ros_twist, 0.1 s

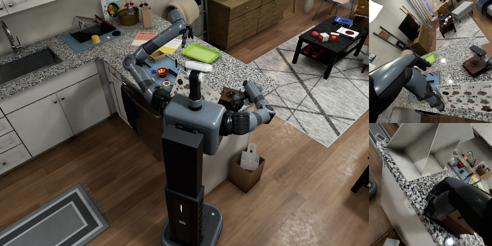R 632 -92 74, 0 0 -100, 0 100 0, 19, tips 16 29 124, 25 65 125, 6 65 124, -14 66 121. L 542 255 585, 0 0 -100, -100 0 0, 96, tips 17 13 122, 29 -106 123, 6 -107 125, -18 -107 121. Base. Camera -921 -389 1494, 63 29 -71, 40 -92 -2

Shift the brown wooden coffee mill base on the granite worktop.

right_twist: {linear: {x: 0.028, y: -0.015, z: 0.007}, angular: {x: 0.00, y: 0.01, z: 0.14}}
right_gripper: {position: 0.020}
right_thumb: {thumb_x: 0.000, thumb_y: 0.000, thumb_z: 0.000}
right_index: {index_x: 0.000, index_y: 0.000, index_z: 0.000}
right_middle: {middle_x: 0.000, middle_y: 0.000, middle_z: 0.000}
right_ring: {ring_x: 0.000, ring_y: 0.000, ring_z: 0.000}
left_twist: {linear: {x: 0.000, y: 0.000, z: 0.000}, angular: {x: 0.00, y: 0.00, z: 0.00}}
left_gripper: {position: 0.096}
left_thumb: {thumb_x: 0.000, thumb_y: 0.000, thumb_z: 0.000}
left_index: {index_x: 0.000, index_y: 0.000, index_z: 0.000}
left_middle: {middle_x: 0.000, middle_y: 0.000, middle_z: 0.000}
left_ring: {ring_x: 0.000, ring_y: 0.000, ring_z: 0.000}
cmd_vel: {linear: {x: 0.000, y: 0.000}, angular: {z: 0.00}}
